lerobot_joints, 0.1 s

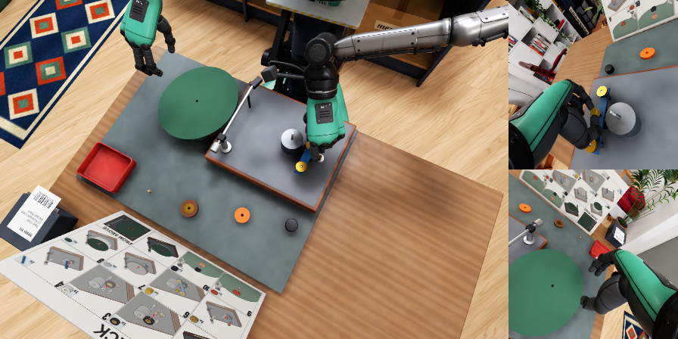R joints 103 75 -75 133 -108 86 -119, 442 -229 1050, -1 0 -100, 100 -8 -1, 48, tips 15 15 125, 24 79 126, 7 79 125, -10 40 66, -21 39 59. L joints 125 42 -120 126 -120 85 -63, 473 147 944, 7 3 -100, -86 -50 -7, 4, tips 18 -33 106, 18 -59 108, 6 -45 63, -10 -43 56, -22 -42 51. Torso joints 231. Base. Camera 745 163 1588, -25 -18 -95, -40 92 -6
{"right_j1.pos": 102.8, "right_j2.pos": 74.9, "right_j3.pos": -75.4, "right_j4.pos": 132.9, "right_j5.pos": -108.4, "right_j6.pos": 86.1, "right_j7.pos": -118.6, "right_grip.pos": 50, "right_thumb_x.pos": 15.2, "right_thumb_y.pos": 15.4, "right_thumb_z.pos": 124.5, "right_index_x.pos": 23.6, "right_index_y.pos": 78.8, "right_index_z.pos": 125.8, "right_middle_x.pos": 6.5, "right_middle_y.pos": 78.8, "right_middle_z.pos": 125.3, "right_ring_x.pos": -9.8, "right_ring_y.pos": 40.1, "right_ring_z.pos": 66.2, "right_little_x.pos": -21.4, "right_little_y.pos": 38.7, "right_little_z.pos": 59.2, "left_j1.pos": 124.6, "left_j2.pos": 42.0, "left_j3.pos": -120.0, "left_j4.pos": 126.4, "left_j5.pos": -119.6, "left_j6.pos": 85.2, "left_j7.pos": -63.1, "left_grip.pos": 4, "left_thumb_x.pos": 18.1, "left_thumb_y.pos": -33.2, "left_thumb_z.pos": 106.1, "left_index_x.pos": 18.2, "left_index_y.pos": -58.8, "left_index_z.pos": 107.7, "left_middle_x.pos": 6.4, "left_middle_y.pos": -44.7, "left_middle_z.pos": 62.8, "left_ring_x.pos": -10.1, "left_ring_y.pos": -43.0, "left_ring_z.pos": 55.9, "left_little_x.pos": -22.1, "left_little_y.pos": -42.2, "left_little_z.pos": 50.6, "t1.pos": 231.3, "forward.pos": 0.0, "left.pos": 0.0, "turn_left.pos": 0.0}

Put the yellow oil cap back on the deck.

{"right_j1.pos": 102.9, "right_j2.pos": 74.8, "right_j3.pos": -75.4, "right_j4.pos": 132.9, "right_j5.pos": -108.4, "right_j6.pos": 86.2, "right_j7.pos": -118.6, "right_grip.pos": 51, "right_thumb_x.pos": 15.1, "right_thumb_y.pos": 15.5, "right_thumb_z.pos": 124.5, "right_index_x.pos": 23.6, "right_index_y.pos": 78.9, "right_index_z.pos": 125.8, "right_middle_x.pos": 6.5, "right_middle_y.pos": 79.5, "right_middle_z.pos": 125.2, "right_ring_x.pos": -9.9, "right_ring_y.pos": 40.1, "right_ring_z.pos": 65.6, "right_little_x.pos": -21.2, "right_little_y.pos": 38.6, "right_little_z.pos": 59.2, "left_j1.pos": 124.3, "left_j2.pos": 43.1, "left_j3.pos": -120.6, "left_j4.pos": 127.0, "left_j5.pos": -120.7, "left_j6.pos": 84.5, "left_j7.pos": -62.9, "left_grip.pos": 0, "left_thumb_x.pos": 18.0, "left_thumb_y.pos": -37.4, "left_thumb_z.pos": 104.4, "left_index_x.pos": 19.3, "left_index_y.pos": -53.1, "left_index_z.pos": 105.0, "left_middle_x.pos": 6.5, "left_middle_y.pos": -44.7, "left_middle_z.pos": 62.7, "left_ring_x.pos": -10.2, "left_ring_y.pos": -43.2, "left_ring_z.pos": 55.8, "left_little_x.pos": -21.7, "left_little_y.pos": -42.2, "left_little_z.pos": 50.5, "t1.pos": 231.3, "forward.pos": 0.0, "left.pos": -0.1, "turn_left.pos": 0.0}
